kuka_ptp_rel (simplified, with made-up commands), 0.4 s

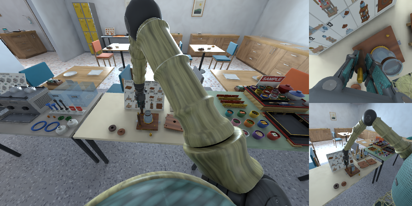R joints 128 -4 -6 95 14 -33 66, 795 -242 140, 1 1 -100, -98 -20 -1, 20. Torso joints 635. Base. Head -27 41. Camera 126 -38 772, 67 -34 -66, -45 -89 0

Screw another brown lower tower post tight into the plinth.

PTP_REL {A1 -0.30, A2 -0.60, A3 -0.58, A4 -0.36, A5 1.16, A6 -0.66, A7 2.16}
GRIP(33.6)
SET_base({forward 0.0, left 0.0, turn_left -0.06})
